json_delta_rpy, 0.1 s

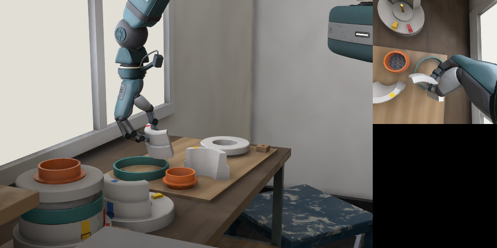R 458 -365 107, -56 -21 -80, 75 27 -60, 14, tips 16 33 123, 21 61 125, 5 62 124. Base. Camera 471 835 404, -8 -97 -22, -100 8 0

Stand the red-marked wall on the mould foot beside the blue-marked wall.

{"arm": {"position": {"x": 7.3, "y": 17.7, "z": -0.7}, "rotation": {"roll": 0.0, "pitch": 0.0, "yaw": -7.9}, "grip": 0.00}}
